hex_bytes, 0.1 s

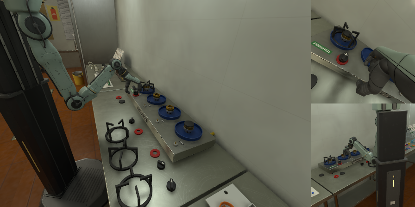R -149 457 993, 1 100 -1, 93 0 37, 38, tips 20 17 139, 20 95 140, 8 52 89, -13 49 80. Base. Camera 603, 2 48 88, 100 -4 0

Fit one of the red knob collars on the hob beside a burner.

91379881D802802763ACA800800800800800800800800800800800800800800800
